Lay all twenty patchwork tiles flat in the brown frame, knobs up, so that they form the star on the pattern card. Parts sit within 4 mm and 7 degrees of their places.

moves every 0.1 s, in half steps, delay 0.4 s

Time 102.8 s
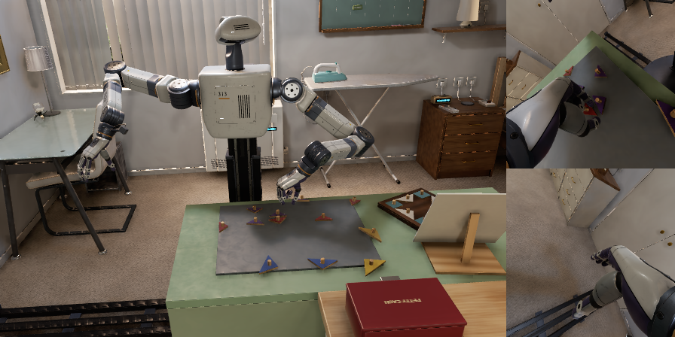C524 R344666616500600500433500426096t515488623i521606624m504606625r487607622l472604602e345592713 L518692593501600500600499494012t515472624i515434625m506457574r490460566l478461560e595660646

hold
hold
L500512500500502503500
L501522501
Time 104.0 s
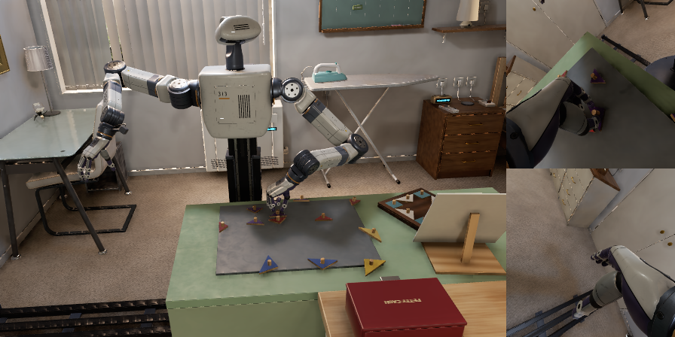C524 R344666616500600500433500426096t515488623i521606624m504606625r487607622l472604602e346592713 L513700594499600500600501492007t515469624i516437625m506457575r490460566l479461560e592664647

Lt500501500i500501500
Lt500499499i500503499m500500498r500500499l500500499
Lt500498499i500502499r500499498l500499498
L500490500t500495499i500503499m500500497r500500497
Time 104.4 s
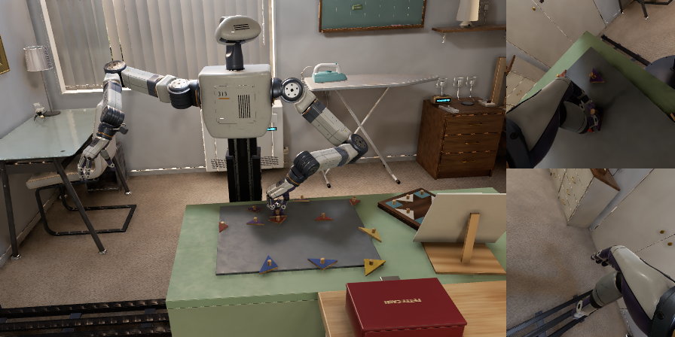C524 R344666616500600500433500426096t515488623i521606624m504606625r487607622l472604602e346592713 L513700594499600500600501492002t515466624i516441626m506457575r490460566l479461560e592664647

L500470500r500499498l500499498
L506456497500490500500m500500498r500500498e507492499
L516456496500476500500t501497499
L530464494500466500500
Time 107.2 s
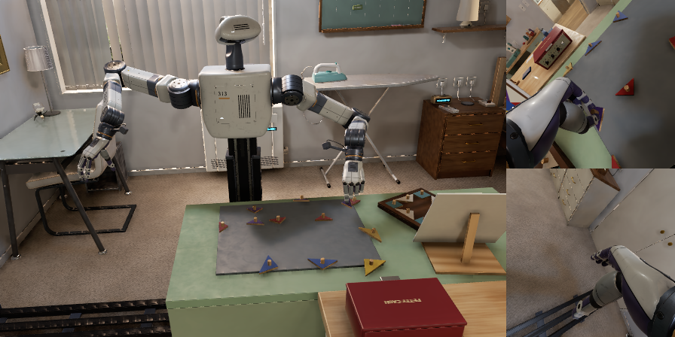C524 R344666616500600500433500426096t515488623i521606624m504606625r487607622l472604602e345592713 L579688588499600501514499599001t515466624i516442626m506456571r490460563l479460557e603651691

L565500510501460499500
L563500512501460499500
L566500512499460499500
L566500515499458499500
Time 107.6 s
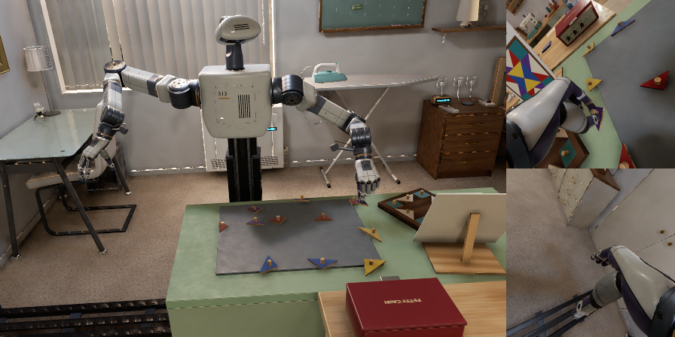C524 R344666616500600500433500426096t515488623i521606624m504606625r487607622l472604602e345592713 L591688589499600500489500599001t515466624i516442626m506456571r490460563l479460557e600653694

L565500516501458499500
L565500516501460499500
L563500517501460499500t500497500i501504499m500500499
L563502517500460500500e499504496
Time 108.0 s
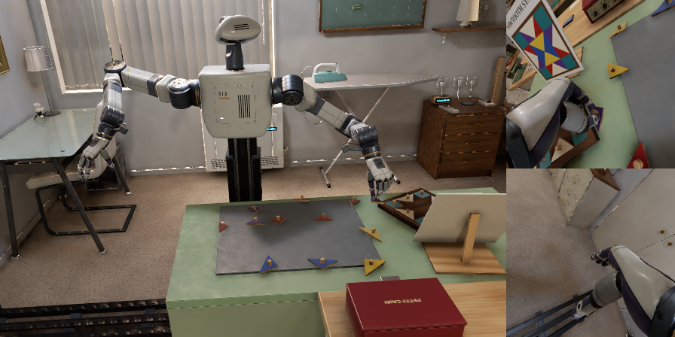C524 R344666616500600500433500426096t515488623i521606624m504606625r487607622l472604602e345592713 L606688592499600500459500591001t515466624i516442626m506456571r490460563l479460557e597657695

L562502519500460500500
L559504519501460499500
L553504519501460499500
L548508516500460497500
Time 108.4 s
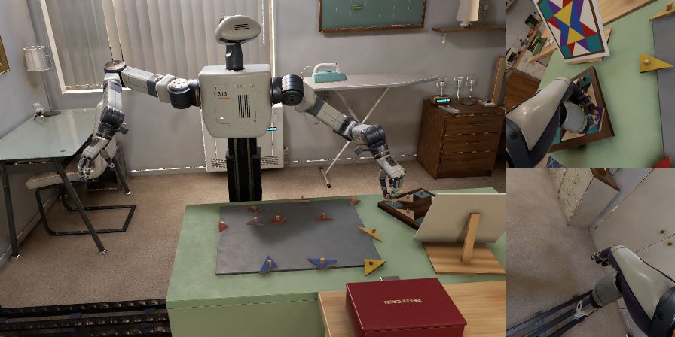C524 R344666616500600500433500426096t515488623i521606624m504606625r487607622l472604602e345592713 L619688595499600501435499576002t515466624i516443625m506456571r490460563l479460557e596659694

L539514512500462497500
L525524509501472499500
L513532505500486500500
L503532503
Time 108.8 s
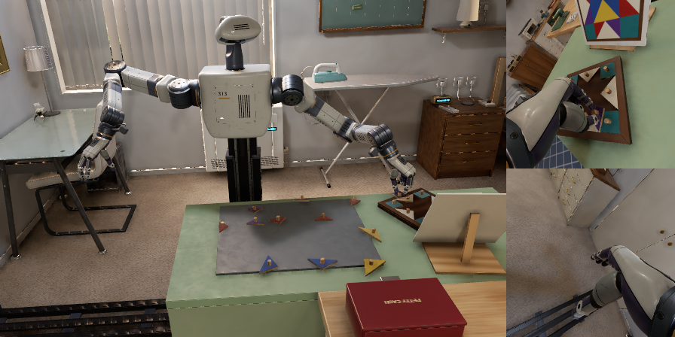C524 R344666616500600500433500426096t515488623i521606624m504606625r487607622l472604602e345592713 L629689599499600501418499558002t515466625i516443626m506456570r490460563l479460557e596660693

hold
hold
hold
hold
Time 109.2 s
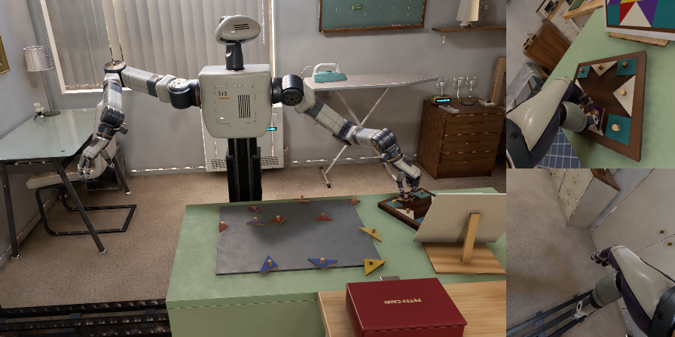C524 R344666616500600500433500426096t515488623i521606624m504606625r487607622l472604602e345592713 L635694601499600500408499540002t515466625i516443626m506456570r490460563l479460557e594663690

L500504500501500499500
L500508500
L500512500
L500512500500498500500
L497508503
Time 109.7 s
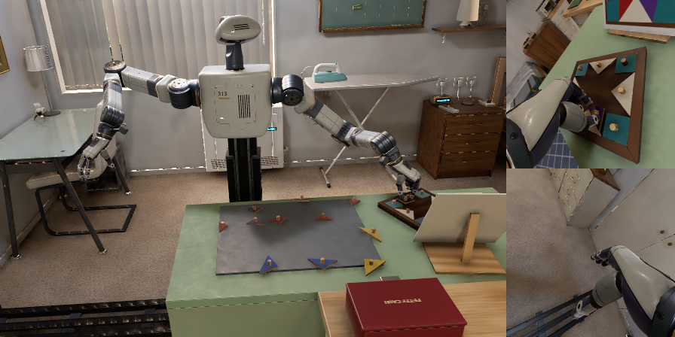C524 R344666616500600500433500426096t515488623i521606624m504606625r487607622l472604602e345592713 L635695601500600500408500540002t515466625i516443626m506456570r490460563l479460557e593663691

L494506505
L491504508i500502499
L491502508
L494502505
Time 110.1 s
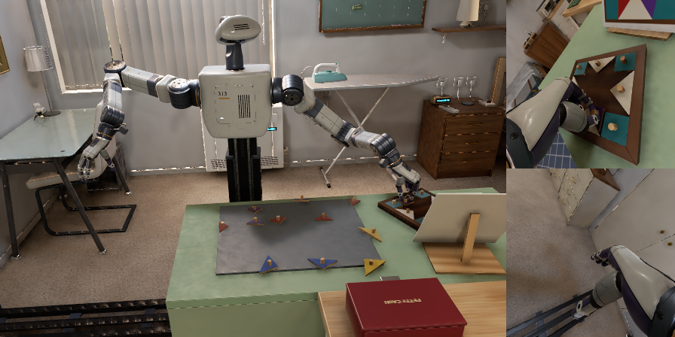C524 R344666616500600500433500426096t515488623i521606624m504606625r487607622l472604602e345592713 L635697601500600501408500540002t515466625i516443626m506456570r490460563l479460557e593664691

hold
hold
L500502500
hold
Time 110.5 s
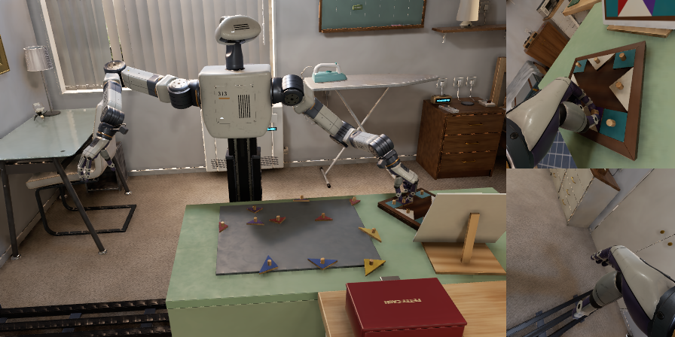C524 R344666616500600500433500426096t515488623i521606624m504606625r487607622l472604602e345592713 L633698602500600501408500539002t515466625i516442625m506456570r490460563l479460557e592664692

hold
hold
Lt500499500i500501500
Lt500501500i500499500
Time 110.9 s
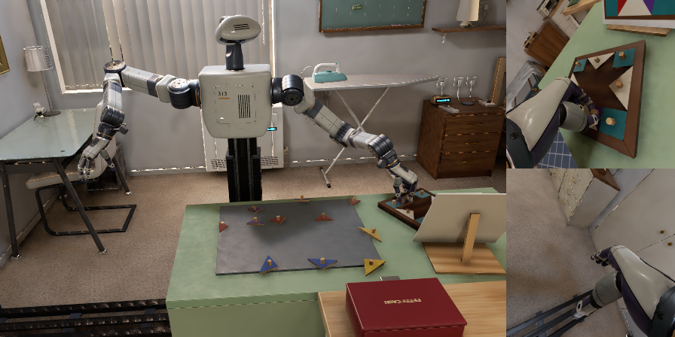C524 R344666616500600500433500426096t515488623i521606624m504606625r487607622l472604602e345592713 L633698602500600501408500539001t515466624i516442625m506456570r490460563l479460557e592664692

Lt500504500i500497500
Li500496500
hold
Lm500500501r500500501l500500501
Li499499500m500500502r500500502
L500496500l500500502
L500482500m500500502r500500502e510490502
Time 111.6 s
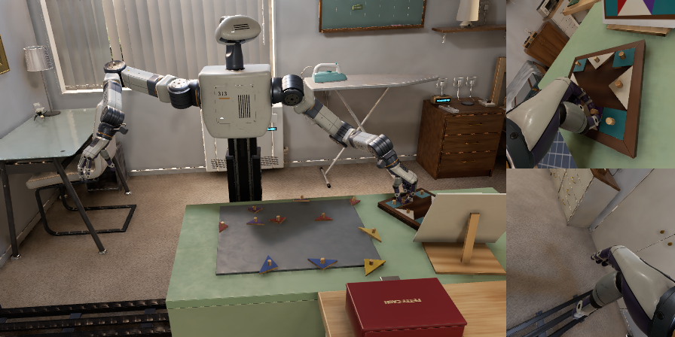C524 R344666616500600500433500426096t515488623i521606624m504606625r487607622l472604602e345592713 L633698602500600501408500539007t515469625i516438626m506456570r490460563l479460557e592665692

L497466500500502500500m500500502
L476462506498514504500m500500502l500501501
L452470513498526507500t500503500i500497500r500500501
L427482522498534510500
L413490524497536511500t500503500l501500500
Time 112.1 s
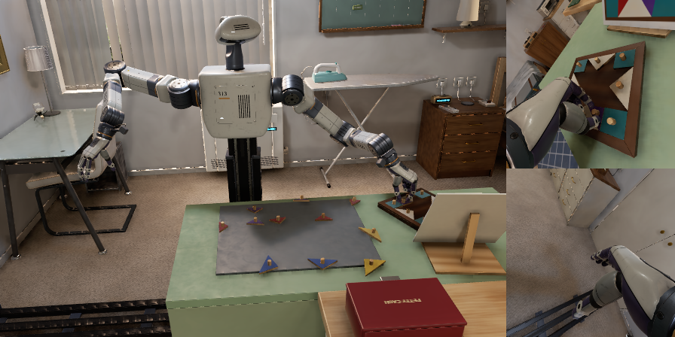C524 R344666616500600500433500426096t515488623i521606624m504606625r487607622l472604602e345592713 L633695602500600501408500540008t515469624i515437626m506457573r490460565l478460559e593663692

L406496526497534511500e473498553
L406498526497534511500
L410504524495536513500
L417508523495536513500
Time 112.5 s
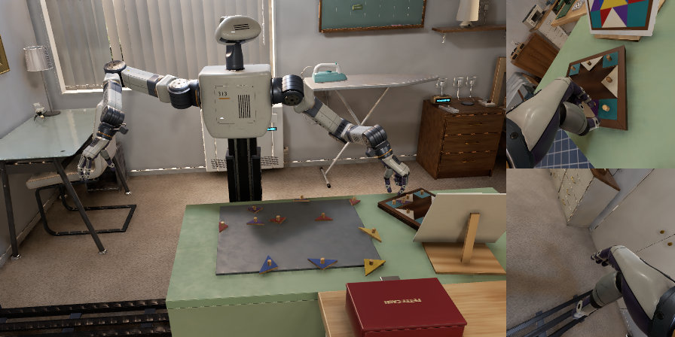C524 R344666616500600500433500426096t515488623i521606624m504606625r487607622l472604602e346592713 L622691605496600500417496555011t515472625i515435626m506456574r490460566l478461560e591662697

L429512521494534511500
L442514517494534511500
L459520512493534513500
L473520506493534513500
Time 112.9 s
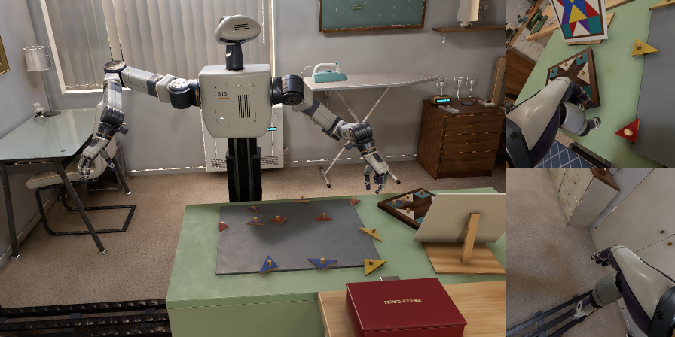C524 R344666616500600500433500426096t515488623i521606624m504606625r487607622l472604602e345592713 L603691610488599499433493574012t515473625i515434626m506456574r490460566l479461560e585662708

L487514504496522507500
hold
hold
hold
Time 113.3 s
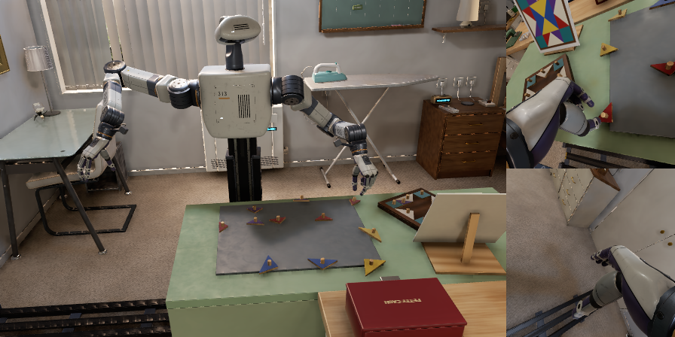C524 R344666616500600500433500426096t515488623i521606624m504606625r487607622l472604602e345592713 L591694613479598499456492589012t515473625i515434626m506456574r490460566l479461560e581660717

L497512500499500501500
L494524497497500500500t500497500i500502500
L493528498t500498500i500501500
L496522498t500494500i500506500
L497514500t500494500i500506500
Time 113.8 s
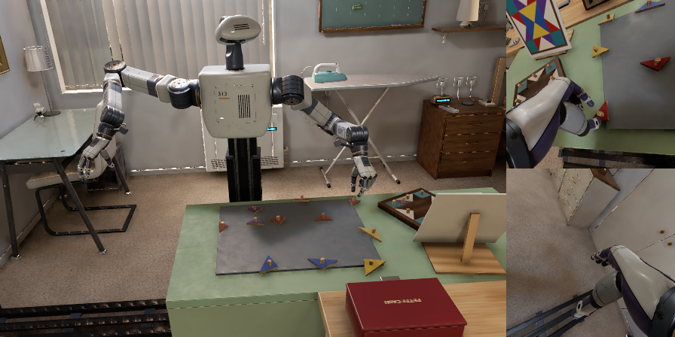C524 R344666616500600500433500426096t515488623i521606624m504606625r487607622l472604602e345592713 L591695614479598499460492591012t515473625i515434626m506456574r490460566l479461560e580659718

L499508499i500506500
Lt500495500i501506500
L500504500t500497500i501506500
Lt500497499i501504499
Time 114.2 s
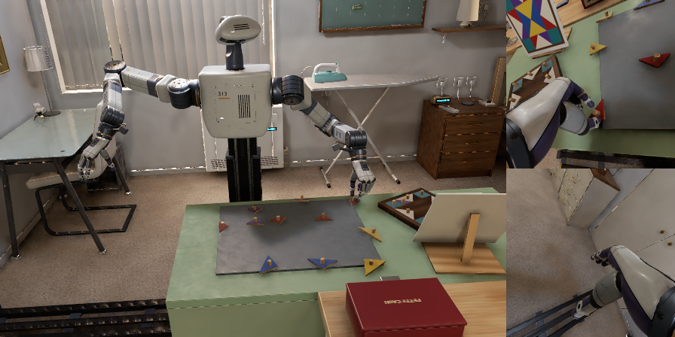C524 R344666616500600500433500426096t515488623i521606624m504606625r487607622l472604602e345592713 L590700613479598498460493591007t515469625i515438626m506456574r490460566l479461560e578661718

Lm500500498r500500498l500500498
Lm500500497
Lr500500497l500500498
Lm500500498
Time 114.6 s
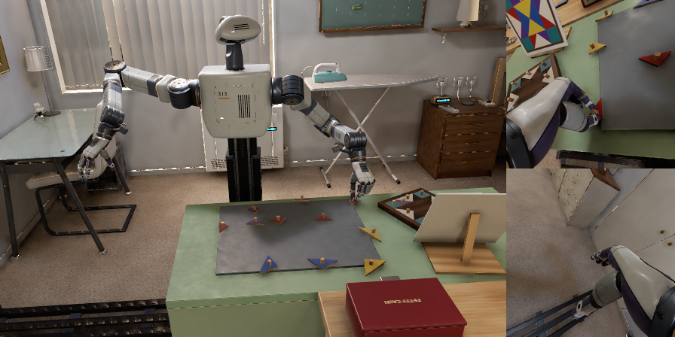C524 R344666616500600500433500426096t515488623i521606624m504606625r487607622l472604602e345592713 L590701613479598498460493591002t515466625i516442627m506456574r490460566l479461560e578661718

L499488501
L499470501
L506452486500498500500
L521446464501496499500
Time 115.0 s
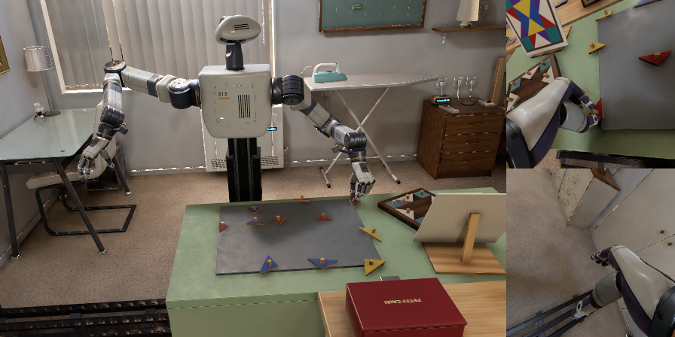C524 R344666616500600500433500426096t515488623i521606624m504606625r487607622l472604602e345592713 L590701613479598498460493591001t515466625i516442626m506456571r490460563l479461557e578661718

L537452437503492497500
L555466418503488494500e572492413
L569478410503482492500
L577488413505478490500
